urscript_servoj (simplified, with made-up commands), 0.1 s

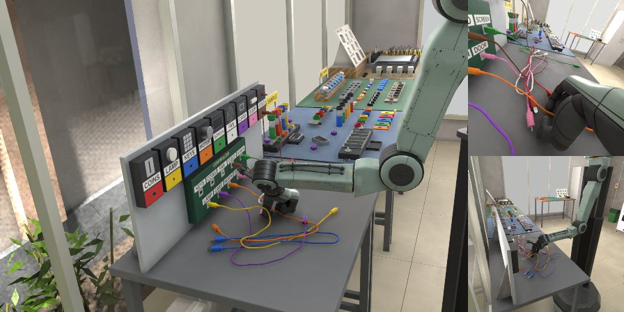R joints 35 9 81 -41 -94 125, 371 -392 853, 14 -31 -94, -91 -42 0, 7, tips 22 38 129, 24 75 130, 8 52 90, -14 48 80. Torso joints 781. Base. Camera 825 768 1550, -26 -89 -36, -95 31 -8
servoj([0.6106, 0.1571, 1.4151, -0.7165, -1.6397, 2.1897])
rq_move(240)
set_thumb([0.022, 0.038, 0.129])
set_index([0.024, 0.075, 0.130])
set_middle([0.008, 0.052, 0.090])
set_ring([-0.014, 0.048, 0.080])
set_torso([0.781])
set_base([0.000, 0.000, 0.0000])

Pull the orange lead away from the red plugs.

rq_move(255)
set_thumb([0.022, 0.043, 0.129])
set_index([0.024, 0.070, 0.130])
set_ring([-0.013, 0.048, 0.079])
